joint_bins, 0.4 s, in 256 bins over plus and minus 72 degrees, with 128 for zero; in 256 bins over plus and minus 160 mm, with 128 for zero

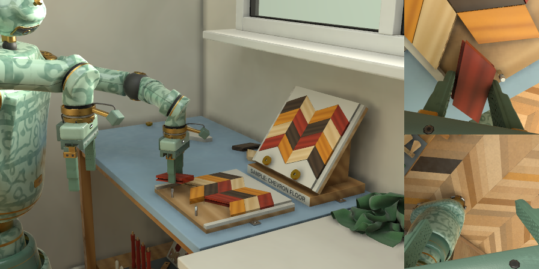R joints -4 115 21 118 142 -98 64, 417 -382 215, 0 0 -100, 0 -100 0, 110. L joints 92 11 -84 75 114 -111 -95, 559 26 61, 0 0 -100, -26 -97 0, 43. Torso joints 232. Base. Camera 760 -1437 628, -8 95 -29, 100 8 0

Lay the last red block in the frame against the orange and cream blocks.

128 128 128 128 128 128 128 255 123 127 128 125 122 132 125 69 128 128 128 128
